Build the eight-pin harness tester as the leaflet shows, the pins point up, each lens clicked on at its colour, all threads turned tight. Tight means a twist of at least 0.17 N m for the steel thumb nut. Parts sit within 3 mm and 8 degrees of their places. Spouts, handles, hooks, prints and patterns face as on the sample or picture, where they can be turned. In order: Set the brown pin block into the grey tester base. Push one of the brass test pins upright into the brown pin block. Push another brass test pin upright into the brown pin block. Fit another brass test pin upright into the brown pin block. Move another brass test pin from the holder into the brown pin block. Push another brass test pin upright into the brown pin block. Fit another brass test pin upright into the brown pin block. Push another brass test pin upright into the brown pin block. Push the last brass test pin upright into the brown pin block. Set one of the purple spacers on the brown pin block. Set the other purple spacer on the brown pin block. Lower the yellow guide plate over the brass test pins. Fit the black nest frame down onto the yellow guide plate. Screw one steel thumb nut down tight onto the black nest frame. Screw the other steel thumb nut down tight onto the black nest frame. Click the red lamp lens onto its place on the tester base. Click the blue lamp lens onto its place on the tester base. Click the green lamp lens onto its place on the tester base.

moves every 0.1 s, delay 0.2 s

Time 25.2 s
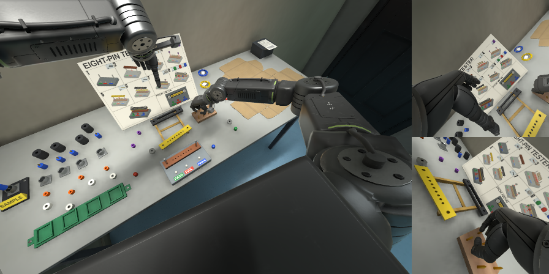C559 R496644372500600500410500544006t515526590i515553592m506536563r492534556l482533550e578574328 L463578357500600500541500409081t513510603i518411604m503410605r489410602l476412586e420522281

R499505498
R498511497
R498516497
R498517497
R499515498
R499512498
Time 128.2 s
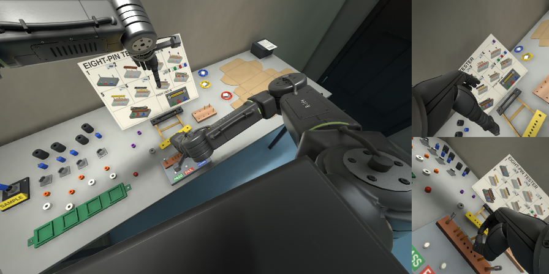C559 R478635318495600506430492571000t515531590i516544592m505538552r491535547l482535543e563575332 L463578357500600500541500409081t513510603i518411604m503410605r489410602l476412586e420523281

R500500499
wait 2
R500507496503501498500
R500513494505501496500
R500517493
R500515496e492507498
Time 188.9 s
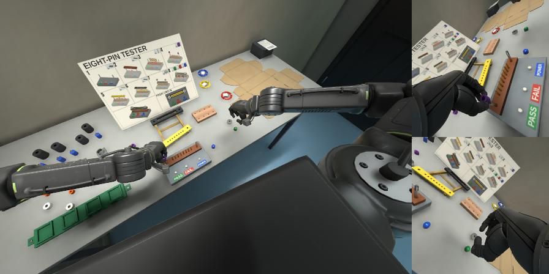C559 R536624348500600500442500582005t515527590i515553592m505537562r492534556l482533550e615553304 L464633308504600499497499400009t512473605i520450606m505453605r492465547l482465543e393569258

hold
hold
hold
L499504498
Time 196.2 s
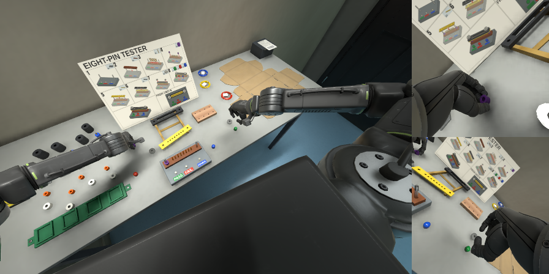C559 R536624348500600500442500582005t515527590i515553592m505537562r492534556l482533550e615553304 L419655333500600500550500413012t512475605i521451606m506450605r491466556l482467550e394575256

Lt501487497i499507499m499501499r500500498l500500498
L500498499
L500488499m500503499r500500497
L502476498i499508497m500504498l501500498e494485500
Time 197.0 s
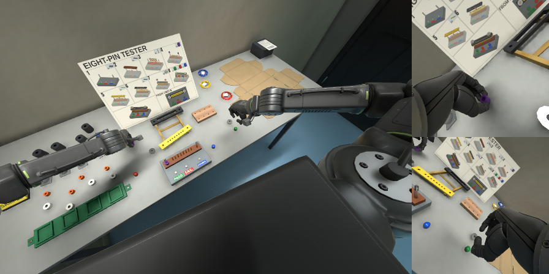C559 R536624348500600500442500582005t515527590i515553592m505537562r492534556l482533550e616553303 L420649333500600500549500413010t512474604i521451606m505452605r492466552l483467547e393572256

L560473493499518499500t503486496r500500498l500500498e509490518
L564479492499520500500r500500498e512492521
L565482492500522500500i498510496r500499498l500499498e516496523
L566484492500523500500t502487496e518496525
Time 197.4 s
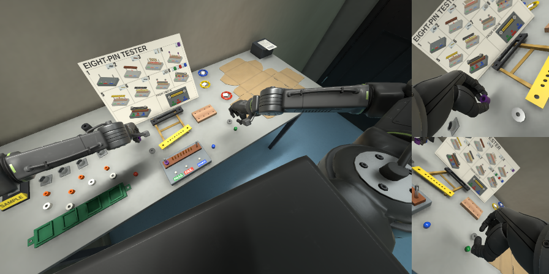C559 R536624348500600500442500582005t515527590i515553592m505537562r492534556l482533550e615553304 L435635332500600500536500407009t512474604i520451606m505453605r492466550l482467545e393566259

L566486492500523499500e522496527
L566487492500523499500
L566489492500522499500r500499499l500499499
L567491492500521499500
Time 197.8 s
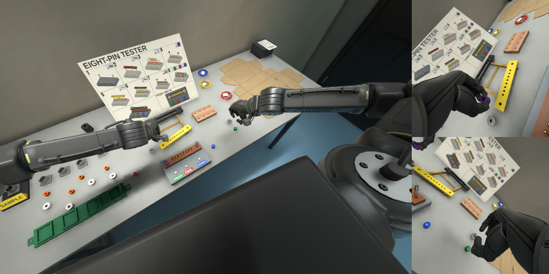C559 R536624348500600500442500582005t515527590i515553592m505537562r492534556l482533550e615553304 L458630329499600500510500401009t512474604i520451606m505453604r492465548l482466543e398564267

L566495492500519500500e535501529
L562500492500516500500
L549506493500512500500
L534511495500508499500
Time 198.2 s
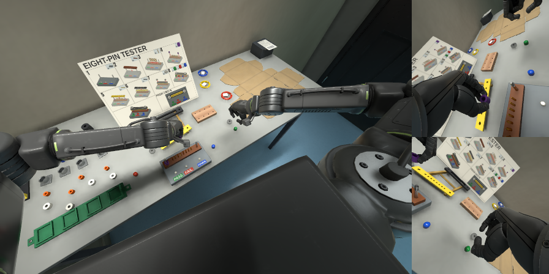C559 R536624348500600500442500582005t515527590i515553592m505537562r492534556l482533550e615553304 L481627327500600500485500401009t512474604i520451606m505453604r492465547l482465543e408565277

L517509497
L506506498
hold
hold
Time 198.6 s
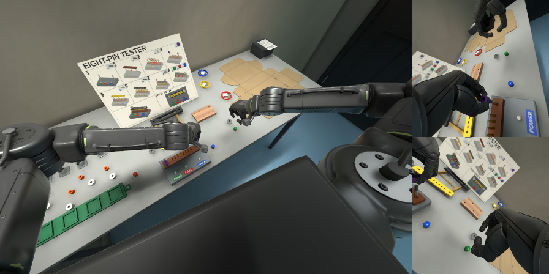C559 R535624348500600500442500582005t515527590i515553592m505537562r492534556l482533550e615553303 L495630326500600500474499404009t512474604i520451606m505453604r492465547l482465543e417567282

L500499499
hold
hold
hold
hold
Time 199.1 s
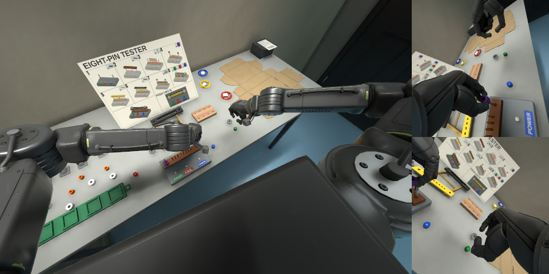C559 R536624348500600500442500582005t515527590i515553592m505537562r492534556l482533550e615553304 L495630326500600500473500404009t512474604i520451606m505453604r492465547l482465543e418568282

L498501501500500499500
L496502503500500497500
L496504504
L497505504
L498505502t503487496i498511496m500503499r500499499
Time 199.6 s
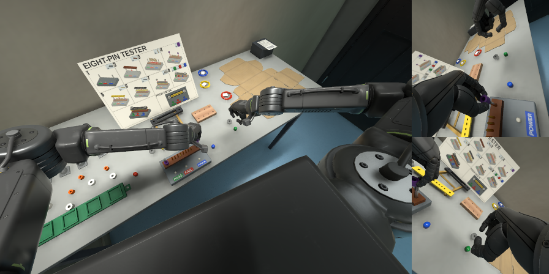C559 R536624348500600500442500582005t515527590i515553592m505537562r492534556l482533550e615553304 L495631327502600500473500404009t512474604i520451606m505453604r492465547l482465543e417568282

L499504501
L499503500
L499503499
hold
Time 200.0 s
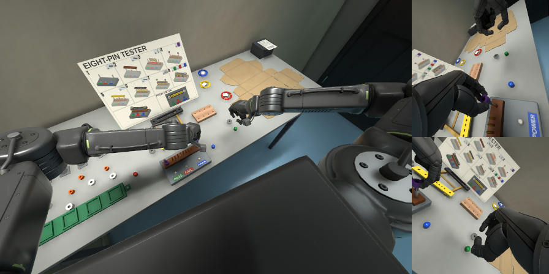C559 R536624348500600500442500582005t515527590i515553592m505537562r492534556l482533550e615553303 L494633328503600500473500404009t512474604i520451606m506452605r492464547l482465542e417569281

hold
hold
L500505499
L500510499
L500516499e504507500
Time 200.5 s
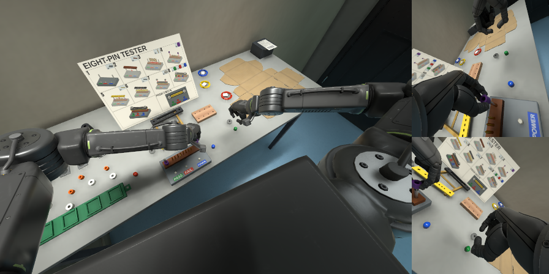C559 R536624348500600500442500582005t515527590i515553592m505537562r492534556l482533550e615553303 L494633328503600500473500404009t512474604i520451606m506452605r492464547l482465542e417570281

L499520498
L499520498
L499518498
L500513499500500500500
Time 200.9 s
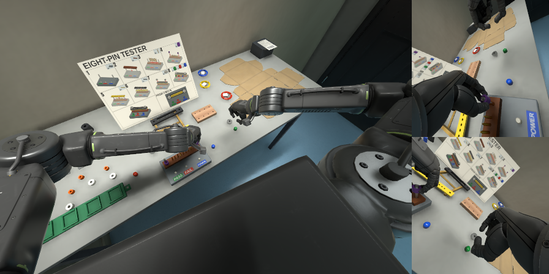C559 R536624348500600500442500582005t515527590i515553592m505537562r492534556l482533550e615553304 L494638328503600500473500404009t512474604i520451606m506452605r492464547l482465542e418572281

L500509499
L500505499
Lt504487496i497512495
hold
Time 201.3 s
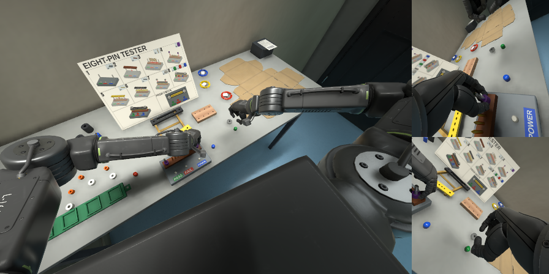C559 R536624348500600500442500582005t515527590i515553592m505537562r492534556l482533550e615553303 L494644328503600499473500404009t512474604i521451606m506452605r492464547l482465542e419576280

hold
Rt499495501i499503500 Lt502490497i498509496m500502499
Rt499490501i499509499 Lt500496499i500503499m500501500
Rt498486501i498514500 Lt499500500i500499500m500499500
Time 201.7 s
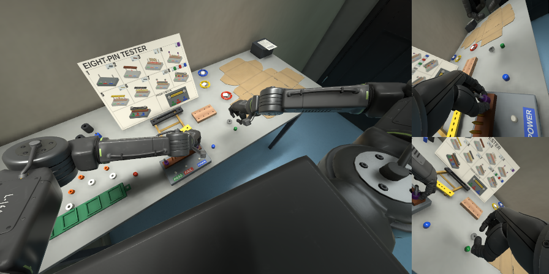C559 R536624348500600500442500582005t515527590i515553592m505537562r492534556l482533550e615553304 L494644328503600499473500404009t513474604i520451606m506453605r492464547l482465542e419576280

Rt498488500 Lt500501500i500499500m500498500
Ri499507500 Lt500501500i500498500m500497500
Lt500502500i500498500m500497500
Lt500505500i500493500m500493500r500501501l500500501
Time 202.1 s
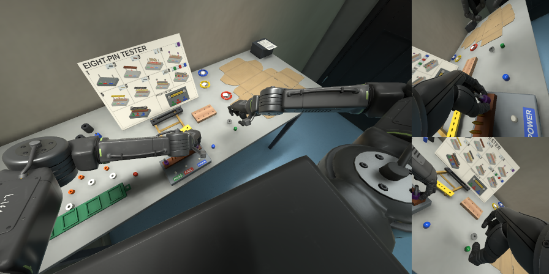C559 R536624348500600500442500582024t513514591i513565592m505537562r492534556l482533550e615553304 L494644328503600499473500404012t513476605i520450606m506452605r492464547l482465542e419576280

Lt500508500i500490500m500490501l501502502
Lt500505500r500502505l500501503
Lr500501504l500502505
Li500499500m500498500r499500505l500501505
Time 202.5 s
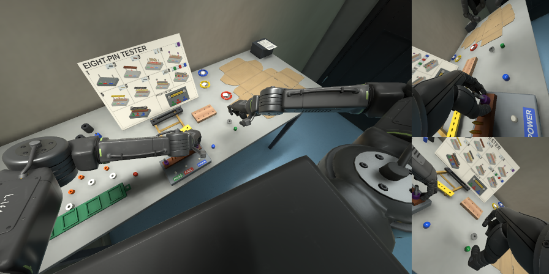C559 R536624348500600500442500582028t512511591i513568592m505537562r492534556l482533550e615553303 L494644328503600499473500404023t513480605i520444606m506445605r492464547l482465543e419576280

Lr500501504
R498500499 L500497499r500501504
R489500498 L500487498l501500501
R477501498500499500500 L498476498
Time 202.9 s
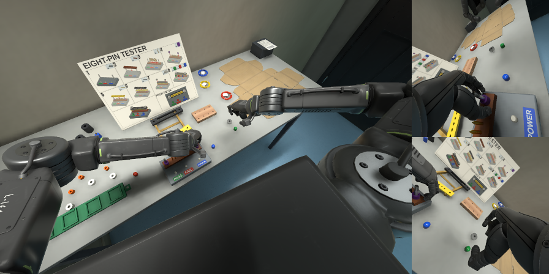C559 R536624348500600500442500582028t512511591i513568592m505537562r492534556l482533550e615553304 L494644328503600499473500404030t513482605i520439606m506440606r492466553l482467549e419576280

R461503497500498500500 L490465495500499500500l500500501e487477501
R449505497501498500500e464509541 L479460491500498500500e478472496
R441507497501497500500 L463466484500496500500e466474485
R437507496501497500500 L450476478500494500500e457481473
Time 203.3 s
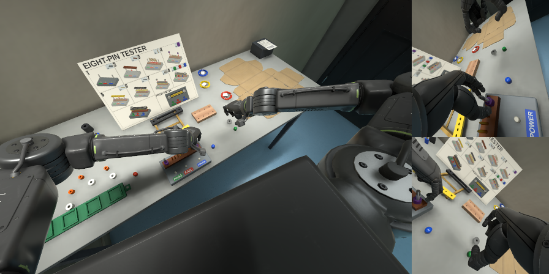C559 R529625347500600500441500581028t512511591i513568592m505537562r492534556l482533550e611555309 L493638328503600500474500404030t513482605i520439606m506440606r492467555l482467550e417573280

R436508495500496500500 L441485474500492500500e454486464
R436509495500496501500 L438490472499491501500e454488458
R437511496500496501500 L438493472499490501500e456488454
R438513496501496501500 L438495472499490501500e459490449
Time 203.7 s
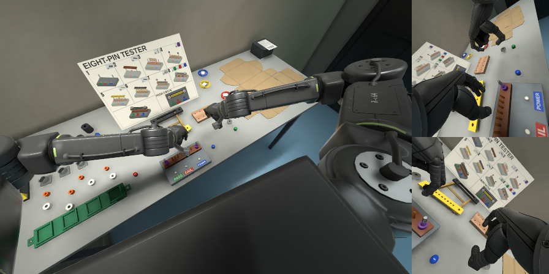C559 R509628346501600500439500579028t512511591i513568592m505537562r492534556l482533550e595559324 L479628321503600500480501402030t513482605i520439606m506440606r492467555l482467550e404565272

R439516496501496500500 L438496472500489501500e462490445
R440519496501496500500 L437496472500489501500e467489442
R445524497500497500500 L437497471500489501500e472488440
R452528497500497501500 L438497472500489501500
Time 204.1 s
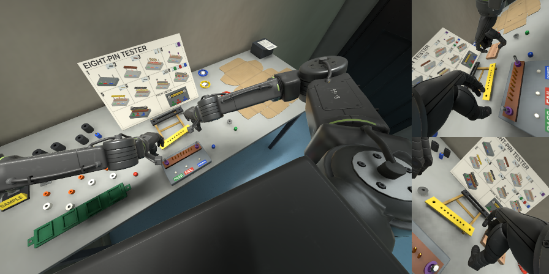C559 R488633345500600500435500576028t512511591i513568592m505537562r492534556l482533550e575564333 L458626312502600500491500400030t513482605i520439606m506440606r492467555l482467550e390562255

R466529498 L438498472499489501500
R481527498 L439497473499489501500
R493518499 L439497473499489501500
L440497473500490501500
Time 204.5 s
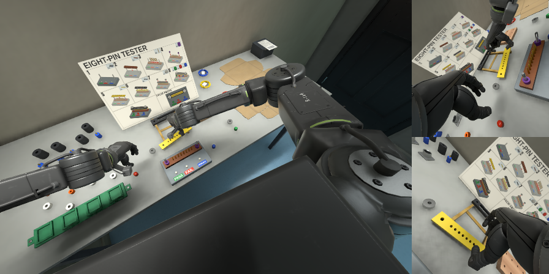C559 R471641345500600500432501574028t512511591i513568592m505537562r492534556l482533550e558571335 L437625303501600501505500400030t513482605i520439606m506440606r492467555l482467550e381558234

L441498473500491501500
L443498475500493501500
L452498479500495501500
L464498484500496501500
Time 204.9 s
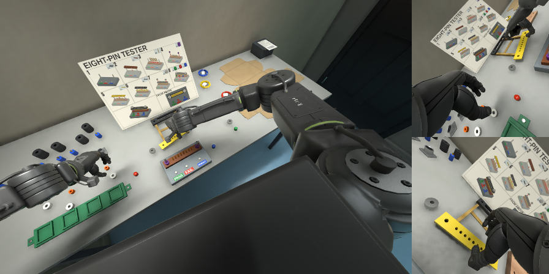C559 R468646344500600500432500573028t512511591i513568592m505537562r492534556l482533550e555574334 L416624294501600500516500401030t513482605i520439606m506440606r492467555l482467550e379555211

L480499490
hold
hold
hold
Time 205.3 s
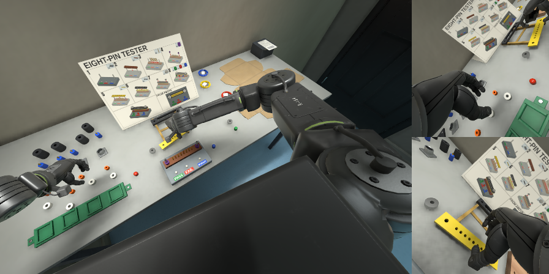C559 R468646345500600500432500573028t512511591i513568592m505537562r492534556l482533550e555574334 L402624288500600501522500402030t513482605i520439606m506440606r492467555l482467550e382553199

hold
L501499499
hold
R502499500
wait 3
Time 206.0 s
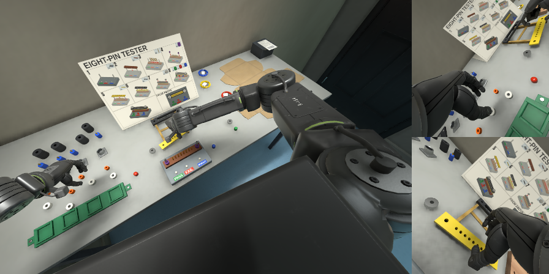C559 R469646345500600500432500573028t512511591i513568592m505537562r492534556l482533550e555574334 L401624287500600500522500402030t513482605i520439606m506440606r492467555l482467550e382553198

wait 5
L502500500
hold
hold
L502499500
hold
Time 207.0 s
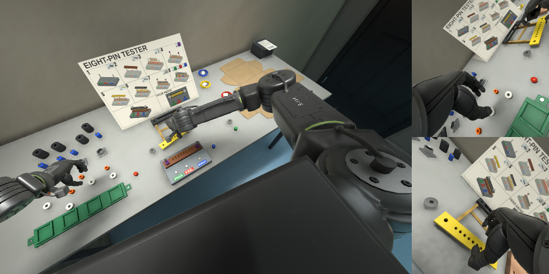C559 R469646345500600500432500573028t512511591i513568592m505537562r492534556l482533550e555574334 L401624288500600500522500402030t513482605i520439606m506440606r492467555l482467550e382553198

hold
R501505500
R501511499
R501518499
R501520499
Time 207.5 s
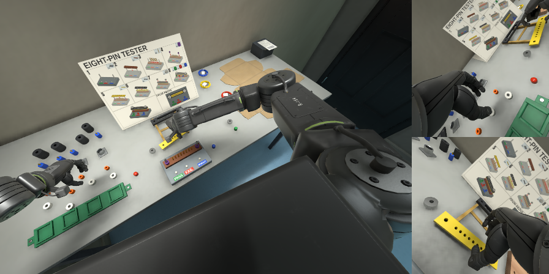C559 R469647345500600500432500573028t512511591i513568592m505537562r492534556l482533550e555574334 L401624288500600500522500402030t513482605i520439606m506440606r492467555l482467550e382553199

R501519500
R501515500
R501509500
R501505499
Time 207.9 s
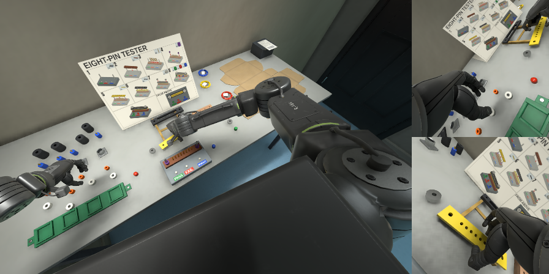C559 R469654345500600500432500573028t512511591i513568592m505537562r492534556l482533550e554578332 L401624288500600500522500402030t513482605i520439606m506440606r492467555l482467550e382553199

hold
hold
hold
Rt501503500i501497500
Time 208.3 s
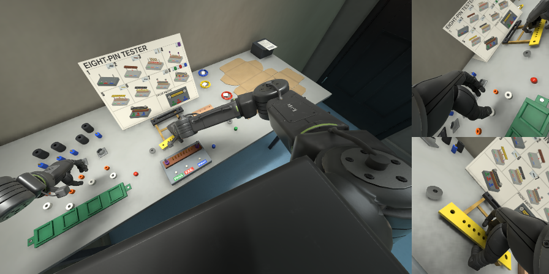C559 R469656345500600500432500573028t512511591i513568592m505537562r492534556l482533550e554580332 L401624288500600500522500402030t513482605i520439606m506440606r492467555l482467550e382553199

Rt501506500i500495500
hold
Ri501495500
Ri501495500
Ri500495500
Rt500496500i501495500
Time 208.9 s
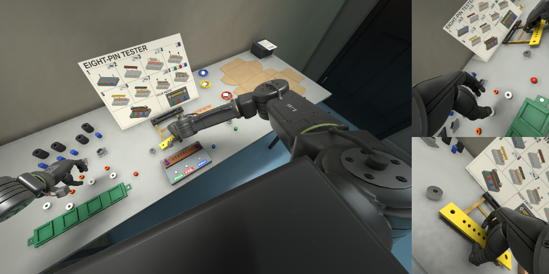C559 R469656345500600500432500573021t513517591i514563592m505537562r492534556l482533550e554580332 L401624288500600500522500402030t513482605i520439606m506440606r492467555l482467550e382553199

Rt500498500i500499500
Rt500502499i500497499r500500499l500500499
Rt501508498i501494497m500500497r500500497l500500498
R501498500t501510497i502491496
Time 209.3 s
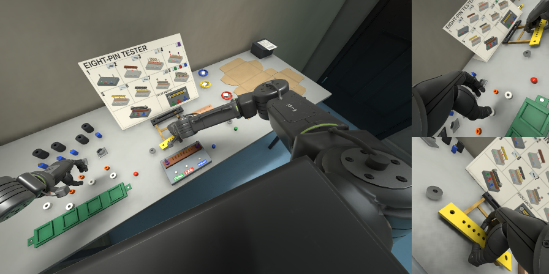C559 R469656345500600500432500573020t513515591i514558592m505537562r492534556l482533550e554580332 L401624288500600500522500402030t513482605i520439606m506440606r492467555l482467550e382553199

R502489500l500500498e500490504
R502478498t500509498i501491497m500500497r500500498l501500498
R504465494500501500500r500500498
R506457486499503501500m500500497r500500498l500500498
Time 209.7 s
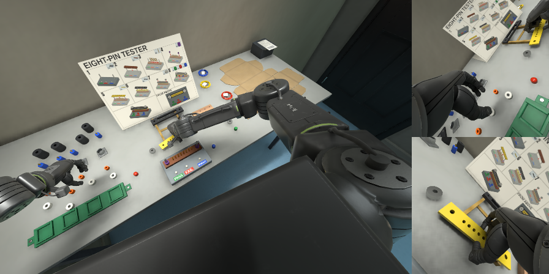C559 R469655345500600500432500573017t514518590i515557591m505537559r492534553l482533548e554579332 L401624288500600500522500402030t513482605i520439606m506440606r492467555l482467550e382553199

R510455476499505501500m500500498r500500498l500500498
R513457465498507502500
R516463457498508502500i502490496m500500498r500500498l500500498e513491502
R518469452497508503500e509493501
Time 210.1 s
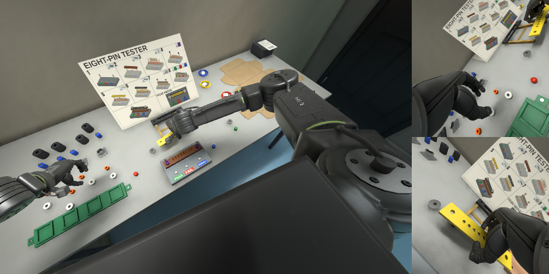C559 R470642341499600500434499575016t514519591i514558592m505537556r492534551l482533546e558573334 L401624288500600500522500402030t513482605i520439606m506440606r492467555l482467550e382553199

R519477450498508502500e502493502
R519487452498507502500m500501498r499501498l500501499e494490503
R515500462498505501500e489490504
R510509475e488492503
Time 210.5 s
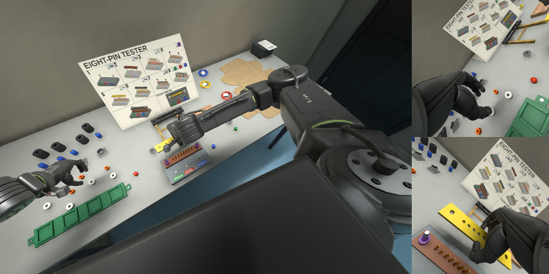C559 R475631326495600498442499581016t514519591i515558592m505537554r492534549l482533544e561571335 L401624288500600500522500402030t513482605i520439606m506440606r492467555l482467550e382553199

R505510487e491496502
Re496498501
R502502498
hold
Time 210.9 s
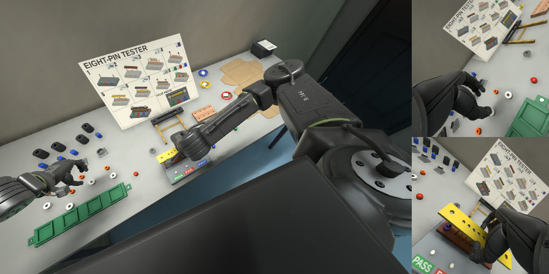C559 R479632316494600496445500584017t514519591i515558592m505538553r491535548l482534543e558568336 L401624288500600500522500402030t513482605i520439606m506440606r492467555l482467550e382553199

hold
hold
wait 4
R501502501500501499500e495496501
R501505503501501497500e491492503
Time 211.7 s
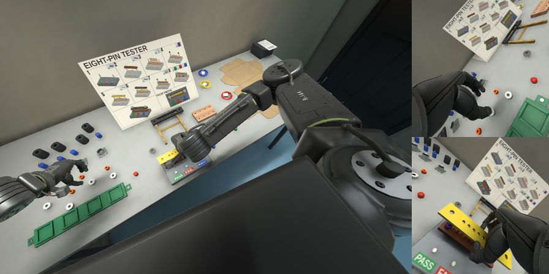C559 R479633315494600496445500584017t514519591i515558592m505538553r491535548l482534543e558568336 L401624288500600500522500402030t513482605i520439606m506440606r492467555l482467550e382553199

R501507505501501496500e488491503
R501507505501501495500e489492503
R501506505e494495502
R501505504e498498501
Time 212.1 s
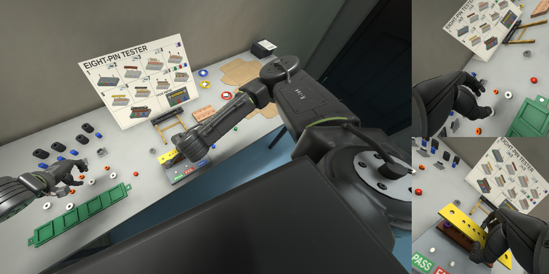C559 R480634317498600497446501584017t514519591i515558592m505538553r491535548l482534543e555566336 L401624288500600500522500402030t513482605i520439606m506440606r492467555l482467550e382553199

R502505504
R502504502
R502505501
R501505500
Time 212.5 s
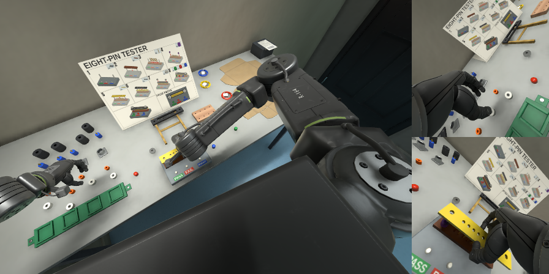C559 R480637318500600497447503584017t514519591i515558592m505538553r491535548l482534543e554565336 L401624288500600500522500402030t513482605i520439606m506440606r492467555l482467550e382553199

R501504499
R501502499
hold
hold
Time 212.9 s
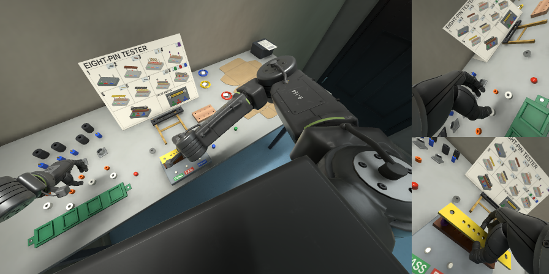C559 R480638318500600497446503584017t514519591i515558592m505538553r491535548l482534543e554566336 L401624288500600500522500402030t513482605i520439606m506440606r492467555l482467550e382553199

hold
R501500499t501509496i502489495r500501499l500501499
R501501499
R501503499
R501505499r500501500
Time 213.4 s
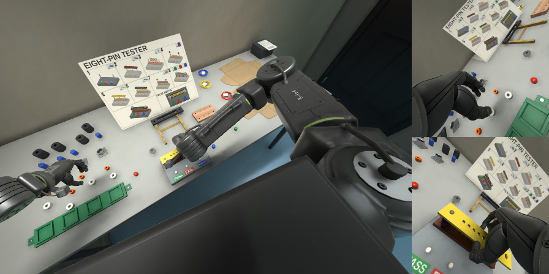C559 R480638318500600497447503584017t514519591i515558592m505538553r491535547l482535543e554567336 L401624288500600500522500402030t513482605i520439606m506440606r492467555l482467550e382553199

R501508499
R501510499
R501511500
R501511500
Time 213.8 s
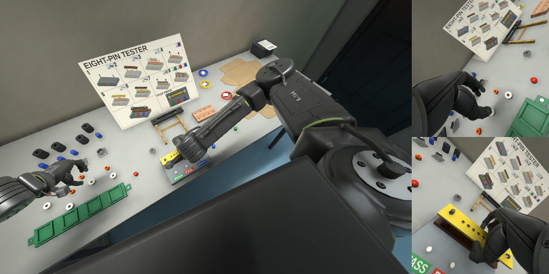C559 R480641318500600497447503584016t514519591i515558592m505538553r492536547l482535543e553568336 L401624288500600500522500402030t513482605i520439606m506440606r492467555l482467550e382553199

R501509499
R501507499
Re498500500
hold
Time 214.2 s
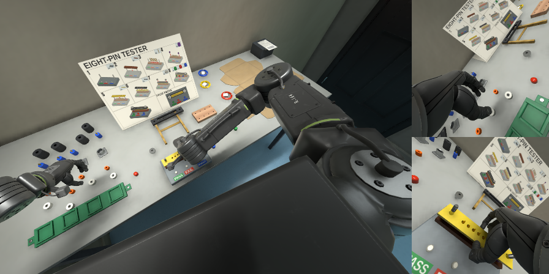C559 R480644318500600497447503584016t514519591i515558592m505538553r492536547l482535543e553570335 L401624288500600500522500402030t513482605i520439606m506440606r492467555l482467550e382553199

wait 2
Rt500507498i500491497
Rt500502499i500497499
Rt500499500i500501500
Rt500498500
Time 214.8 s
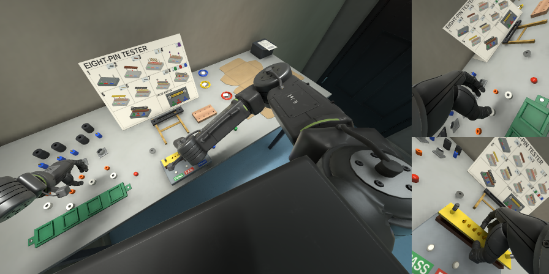C559 R480645318500600497447503584016t514519591i515558592m505538553r492536547l482535543e553570335 L401624288500600500522500402030t513482605i520439606m506440606r492467555l482467550e382553199

Rt500497500i501502500
R501500500t500497500i500502500
Rt499494500i499507500m500500501r500499501l500499501
Rt498494500i498508500m500499505
Rt499496500m500500505r500498505l500498504
Ri499503499m500500505r500499504
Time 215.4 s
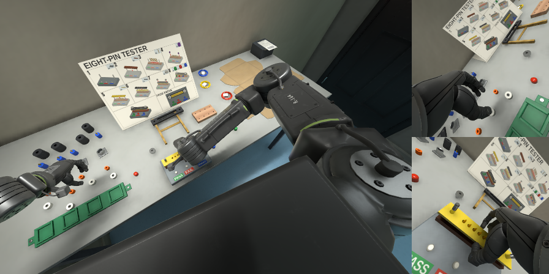C559 R480645318500600497447503584023t514515591i515562592m505538553r492536547l482535543e553571335 L401624288500600500522500402030t513482605i520439606m506440606r492467555l482467550e382553199

R501498499m500500505l501499505
R501492499r500500502
R501484499m500499503l501500503
R501474500m500499502r500500502
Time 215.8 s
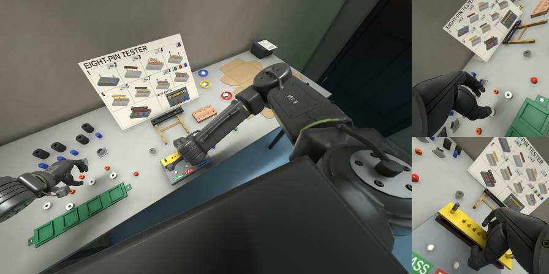C559 R480645318500600497447503584029t513511591i513568591m505538559r492534551l482533547e553571335 L401624288500600500522500402030t513482605i520439606m506440606r492467555l482467550e382553199

R501469500e499475506
R500472504r500500502e497469507
R498480508e494473505
R498489507e497483503
